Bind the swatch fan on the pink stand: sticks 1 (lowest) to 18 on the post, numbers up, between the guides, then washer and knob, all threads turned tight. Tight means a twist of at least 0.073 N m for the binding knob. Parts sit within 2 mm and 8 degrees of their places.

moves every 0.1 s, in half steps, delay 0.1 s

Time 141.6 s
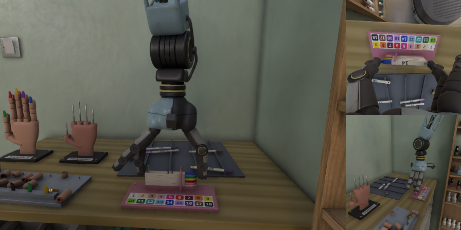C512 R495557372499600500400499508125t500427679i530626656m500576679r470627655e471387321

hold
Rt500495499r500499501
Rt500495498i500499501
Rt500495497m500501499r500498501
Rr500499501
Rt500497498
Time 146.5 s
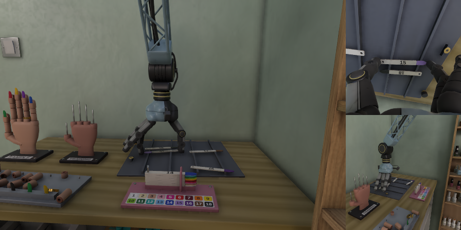C512 R486566433499600500402499482122t500427678i530626656m500573679r470626655e472413354

hold
R500482494r500501499
R502462486500504500500
R504446464500526500500
R506444444500552500500
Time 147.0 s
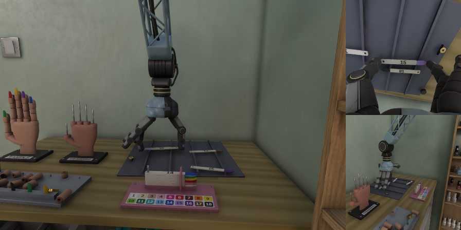C512 R486559430499600500401499489121t500428679i530626656m500573679r470627655e470407351

R508452436500580500500
R510464436500598500500
R508476440498606502500
R508480442498608502500
R508484444498608500500
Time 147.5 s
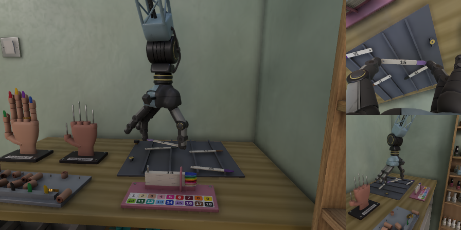C512 R488551415499600501420498560121t500428679i530626656m500573679r470627655e462393346

R506486444498606498500
R506488444498606500500
R508490444498606500500
R508492444498606500500
R506494446498606500500
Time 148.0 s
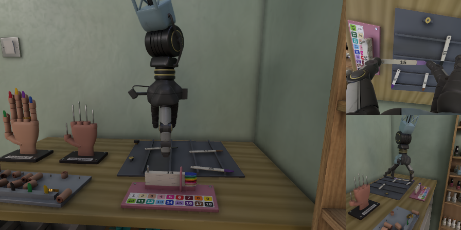C512 R491548401501600501504499600121t500428679i530626656m500573679r470627655e450384347

R506494444498606498500
R508496442498606498500
R508498444498606500500
R508498442498606500500
R508500442498600500500
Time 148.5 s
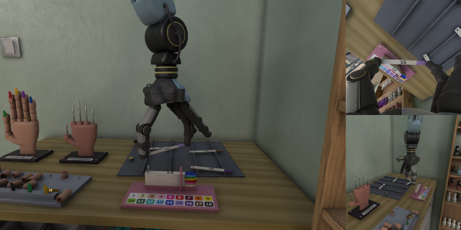C512 R493547386501600500585499553121t500428679i530626656m500573679r470627655e441380349

R506504444498590498500
R508508448498566500500
R508510454500542500500
R506512466500520500500
R502512480
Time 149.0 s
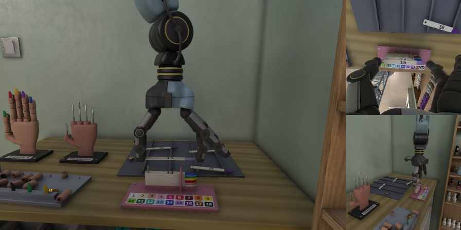C512 R495548372501600499600499493121t500428679i530626656m500573679r470627655e438379350

R500510496
R500504500
hold
hold
R498502500
R498504500
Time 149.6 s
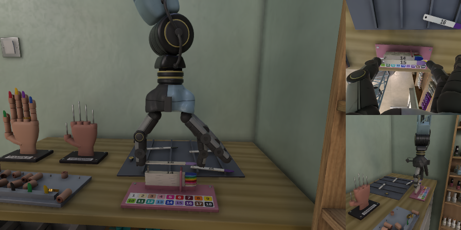C512 R495550371501600499600499492121t500428679i530626656m500573679r470627655e440380350

R498506500500502500500
R498508500
R498512500
R500514500
R500518500
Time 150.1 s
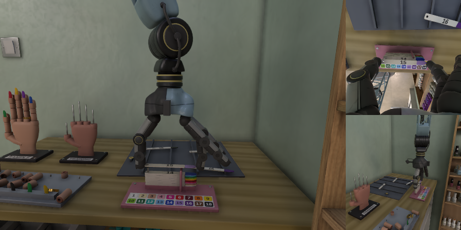C512 R494552371501600499600499491121t500428679i530626656m500573679r470627655e441381351

R500522500
R500518500
R500508500
R500502500
hold
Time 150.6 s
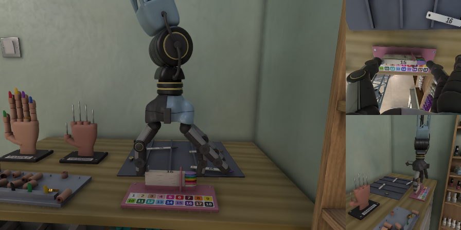C512 R494556371501600499600499492121t500428679i530626656m500573679r470627655e443384353

hold
Rt500502500m500497500
Rt500501500m500500501r500501500
Rt500499500m500501500
Rt500499500
Rt500498500m500501500
Rt500498500
Rt500496500m500503500
Rt500494499m500503500r500499501
Rt500494498i500499501r500498502
Rt500495498m500501499
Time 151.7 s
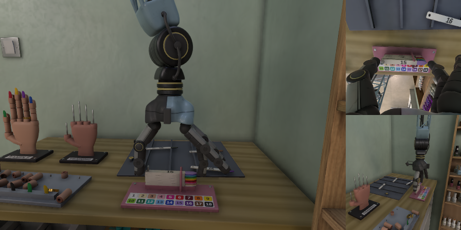C512 R494556371501600499600499492131t500424679i530626656m500578679r470627655e443384353

Rm500501499
Rt500497499r500499501
Rt500498499
hold
hold
R508484506t500501500m500498501
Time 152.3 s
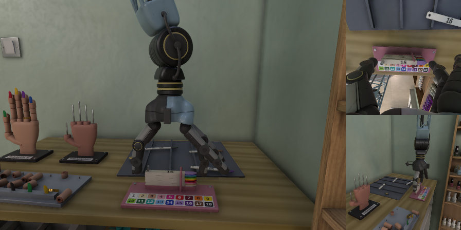C512 R494556371501600499600499492138t500418676i530625657m500580678r470625657e443384353

R520470516t500505501i500497503m500493502r500498502
R544470536500506500500t500502500i500500501m500499500r500499500
R568482552500512500500m500498500
R584498566500514500500t500504501i500497502m500495501r500498501
R588510568500516500500t500506501i500492507m500491501r500496504
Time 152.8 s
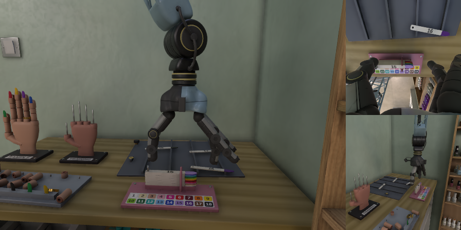C512 R505551380501600499599499486132t500421676i530624658m500576679r470620661e443385355

R584520566502516500500t500499500i500502498m500501500r500506495
R576528560502514498500t500497499i500505496m500506499r500505496
R558534544502508498500t500497499i500505496r500506494
R538536530502504498500i500505496m500503499r500503497
R520530516
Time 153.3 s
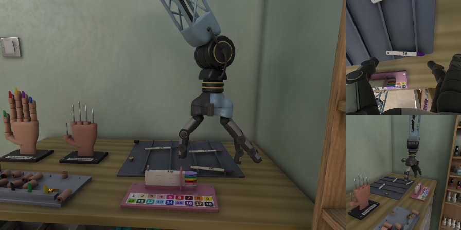C512 R524557394500600499597500476132t500421676i530622659m500577679r470623659e451401364

R510520506
R502508502
hold
R500500500
hold
hold
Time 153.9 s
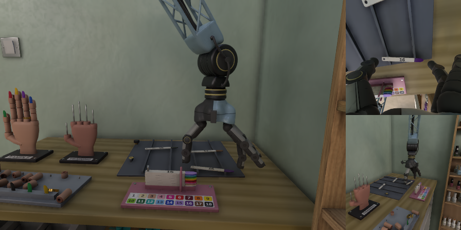C512 R526561396501600500597499475132t500421676i530625657m500577678r470624657e454405366

hold
R498508498500500498500
R498516498
R498522498
R500520498
R498514500
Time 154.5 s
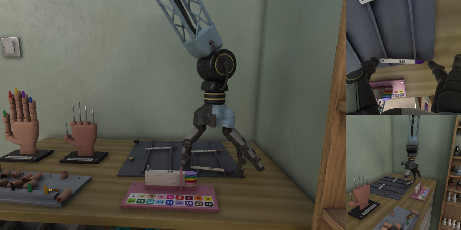C512 R526565395502600499597498475132t500421676i530625657m500577678r470624657e455407367

R498508502
R500504502500500498500
hold
hold
hold
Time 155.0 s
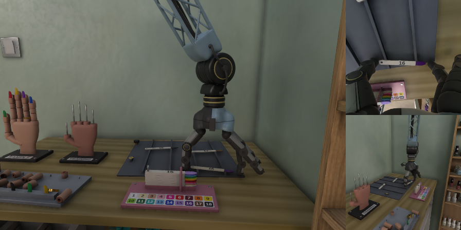C512 R526566396502600499597498475133t500421676i530625657m500577678r470624657e455408368

Rt500507502i500501499m500495501r500502498
hold
Ri500501499m500495501
Rt500505501m500495501
Rm500495501
Rm500495501
Rt500504501
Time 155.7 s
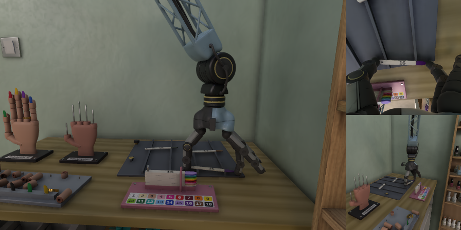C512 R526566395502600500597498475123t500425677i530626656m500572680r470626655e455408367

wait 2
R496482498
R492462494
R480442484500498500500
R466438470500496500500
R450440458500492500500
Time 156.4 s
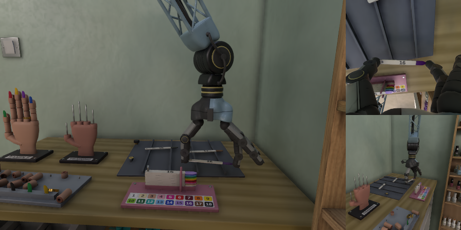C512 R523557393502600500597498476122t500426678i530626656m500571680r470626655e452402365

R436448450498490500500
R428462444498486500500
R426474442498486502500
R430486442500486502500
R434496446500488502500
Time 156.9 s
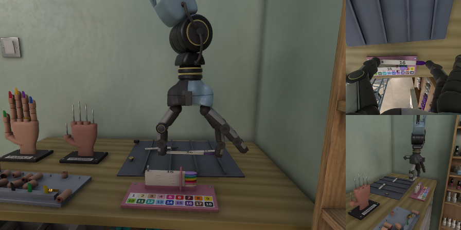C512 R506547380503600500599497486122t500426678i530626656m500571680r470626655e442385355

R446506456498492502500
R460512468498496502500
R478514484
R490514492
hold
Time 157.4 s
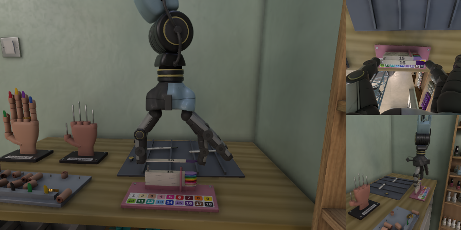C512 R495549371502600500600498491122t500426678i530626656m500571680r470626655e439379350

R498504500
hold
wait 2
R500502500
R502504500
R502508502
